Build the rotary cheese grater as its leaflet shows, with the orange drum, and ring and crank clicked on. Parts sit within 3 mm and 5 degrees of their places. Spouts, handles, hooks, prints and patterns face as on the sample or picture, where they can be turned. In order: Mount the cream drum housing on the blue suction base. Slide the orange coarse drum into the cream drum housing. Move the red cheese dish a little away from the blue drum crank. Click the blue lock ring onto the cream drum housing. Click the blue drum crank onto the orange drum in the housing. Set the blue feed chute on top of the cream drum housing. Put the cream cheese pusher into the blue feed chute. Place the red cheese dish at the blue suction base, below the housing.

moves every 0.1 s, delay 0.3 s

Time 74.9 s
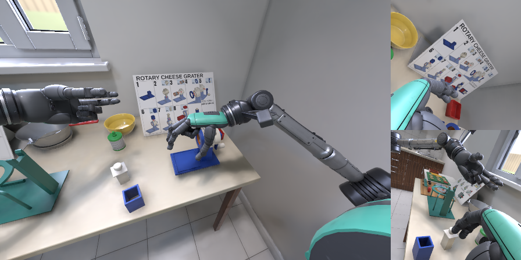C538 R500564311460587472408462511067t515506624i524588626m506588626r490540566l479539559e610564285 L455531325595500532528450418092t515507624i524400625m506400625r490460566l479461560e382542215

R463520483514489495500
R465522484514489495500
R468522486514489495500
R471522488514489495500
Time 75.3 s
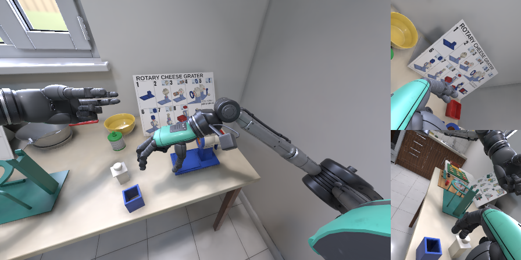C538 R484571303471595485405470489067t515506624i524588626m506588626r490540566l479539559e595569295 L455531325595500532528450418092t515507624i524400625m506400625r490460566l479461560e382542215

R475522491514489495500
R478522492514489495500
R482520495513489496500
R486518496512490497500
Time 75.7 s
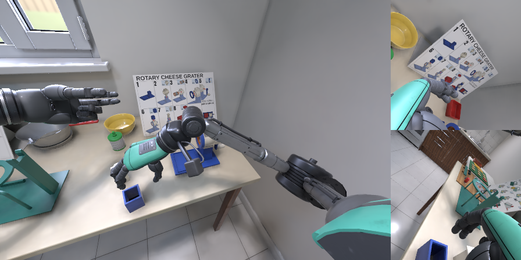C538 R471581299480598501407482469067t515506624i524588626m506588626r490540566l479539559e580572301 L455531325595500532528450418092t515507624i524400625m506400625r490460566l479461560e382542215

R491515497509492497500
R494511498507494498500
R497507500505496499500
R498504500503498499500
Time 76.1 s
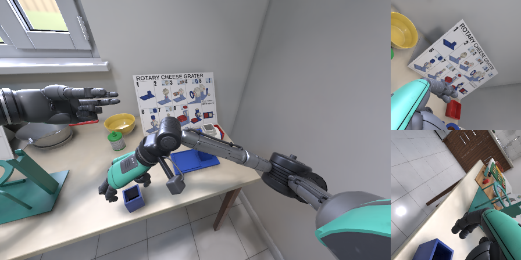C538 R464590297485598516412494453067t515506624i524588626m506588626r490540566l479539559e570572303 L455531325595500532528450418092t515507624i524400625m506400625r490460566l479461560e382542215

hold
hold
hold
R500502500
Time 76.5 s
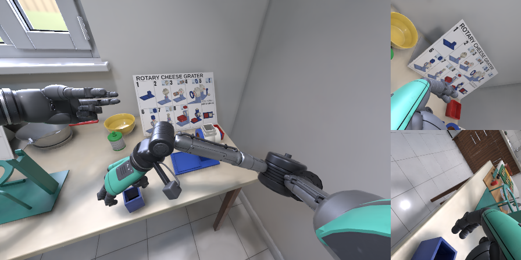C538 R463593297486597522415499448067t515506624i524588626m506588626r490540566l479539559e568572304 L455531325595500532528450418092t515507624i524400625m506400625r490460566l479461560e382542215

R500505500500499500500
R499511500
R499515501t500503500i500499500m500497500
R498516502t500505500i500497500m500495500
R498515503t500505500m500495500
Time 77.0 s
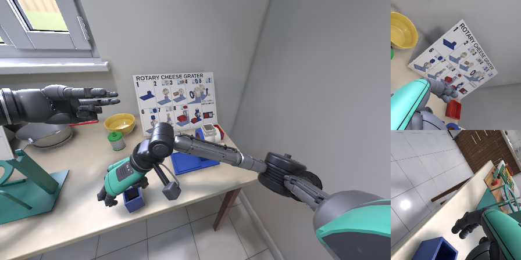C538 R463594297486597522415500448067t515506624i524588626m506588626r490540566l479539559e567573304 L454531325595500532528450418092t515507624i524400625m506400625r490460566l479461560e382542215

R499511501t500504500i500497500m500495500
R500506501t500504500i500497500m500495500
Rt500504500i500496500m500495500
R500500500t500504500i500496500m500494500
